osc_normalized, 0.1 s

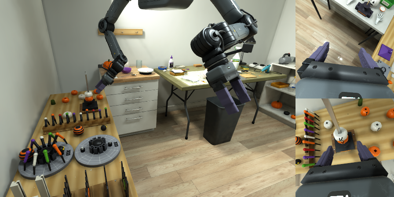R 347 -234 877, 66 -23 -72, -32 -95 0, 74. L 236 631 1087, -9 64 -77, 99 14 0, 94. Base. Camera 715 817 1297, -55 -72 -42, -80 60 2

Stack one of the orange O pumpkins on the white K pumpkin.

[-0.029, -0.081, -0.033, 0.002, 0.030, 0.216, -0.57, 0.000, 0.000, 0.000, 0.000, 0.000, 0.000, -1.00, 0.000, 0.000, 0.000]
